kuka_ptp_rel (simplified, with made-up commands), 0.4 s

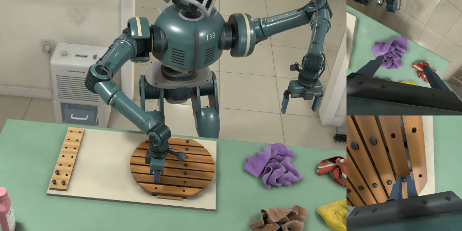R joints 96 34 -110 79 -82 75 -33, 544 -203 835, 0 0 -100, 97 -25 0, 14. L joints -30 129 32 100 122 -80 28, 438 338 1018, 0 0 -100, 0 100 0, 110. Torso joints 323. Base. Camera 1766 -457 2218, -73 18 -66, 18 98 6

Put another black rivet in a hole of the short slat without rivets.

R: GRIP(26.8)
